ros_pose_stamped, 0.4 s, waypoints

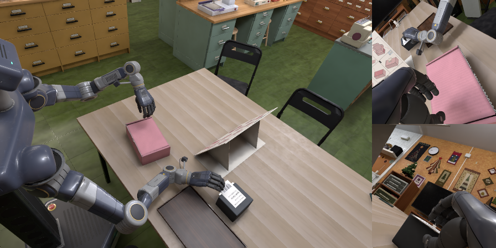R 688 -398 78, 62 -63 -47, 33 -33 88, 27, tips 15 26 124, 21 68 126, 4 68 125, -13 68 122, -27 70 109. L 532 102 166, 0 0 -100, -13 99 0, 30, tips 15 -24 124, 21 -70 126, 4 -69 125, -12 -70 122, -28 -72 109. Base. Camera 197 -702 992, 43 55 -71, 85 -52 11
right_pose: {position: {x: 0.6876, y: -0.3978, z: 0.0776}, orientation: {x: 0.793, y: 0.326, z: 0.194, w: 0.476}}
right_gripper: {position: 0.0271}
right_thumb: {thumb_x: 0.0152, thumb_y: 0.0258, thumb_z: 0.1244}
right_index: {index_x: 0.0213, index_y: 0.0675, index_z: 0.1256}
right_middle: {middle_x: 0.0040, middle_y: 0.0683, middle_z: 0.1252}
right_ring: {ring_x: -0.0126, ring_y: 0.0680, ring_z: 0.1220}
right_little: {little_x: -0.0274, little_y: 0.0704, little_z: 0.1093}
left_pose: {position: {x: 0.5323, y: 0.1018, z: 0.1664}, orientation: {x: 0.066, y: -0.998, z: -0.002, w: 0.000}}
left_gripper: {position: 0.0300}
left_thumb: {thumb_x: 0.0148, thumb_y: -0.0244, thumb_z: 0.1242}
left_index: {index_x: 0.0207, index_y: -0.0696, index_z: 0.1256}
left_middle: {middle_x: 0.0041, middle_y: -0.0691, middle_z: 0.1250}
left_ring: {ring_x: -0.0124, ring_y: -0.0699, ring_z: 0.1217}
left_little: {little_x: -0.0275, little_y: -0.0718, little_z: 0.1092}
base: {forward: 0.0000, left: 0.0000, turn_left: 0.000}

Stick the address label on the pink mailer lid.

right_pose: {position: {x: 0.7012, y: -0.4113, z: 0.0770}, orientation: {x: 0.793, y: 0.327, z: 0.195, w: 0.475}}
right_gripper: {position: 0.0199}
right_thumb: {thumb_x: 0.0152, thumb_y: 0.0280, thumb_z: 0.1235}
right_index: {index_x: 0.0213, index_y: 0.0632, index_z: 0.1257}
right_middle: {middle_x: 0.0040, middle_y: 0.0646, middle_z: 0.1252}
right_ring: {ring_x: -0.0126, ring_y: 0.0640, ring_z: 0.1220}
right_little: {little_x: -0.0274, little_y: 0.0654, little_z: 0.1093}
left_pose: {position: {x: 0.5322, y: 0.1018, z: 0.1668}, orientation: {x: 0.066, y: -0.998, z: 0.001, w: -0.002}}
left_gripper: {position: 0.0295}
left_thumb: {thumb_x: 0.0152, thumb_y: -0.0247, thumb_z: 0.1241}
left_index: {index_x: 0.0207, index_y: -0.0688, index_z: 0.1247}
left_middle: {middle_x: 0.0041, middle_y: -0.0692, middle_z: 0.1249}
left_ring: {ring_x: -0.0123, ring_y: -0.0693, ring_z: 0.1216}
left_little: {little_x: -0.0276, little_y: -0.0719, little_z: 0.1092}
base: {forward: 0.0001, left: -0.0001, turn_left: 0.000}
